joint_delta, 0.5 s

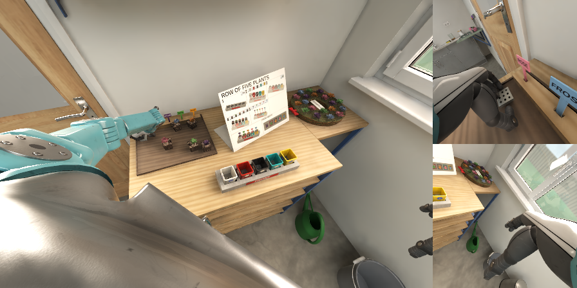R joints 25 50 -16 144 35 -113 61, 370 -291 293, 0 0 -100, 95 -31 0, 96, tips 15 -12 123, 21 106 124, 4 106 125. L joints 34 51 -52 46 32 -74 148, 354 665 8, 21 23 -95, 74 -68 0, 29, tips 16 -17 107, 16 -77 108, 6 -43 74. Torso joints 465. Base. Head 32 52. Camera 90 40 656, 53 33 -78, 53 -85 0

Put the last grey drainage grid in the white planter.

Rt500500500i500500500 L520477498483488490500501t500500500i500500499m500500500 B500500500 E500500
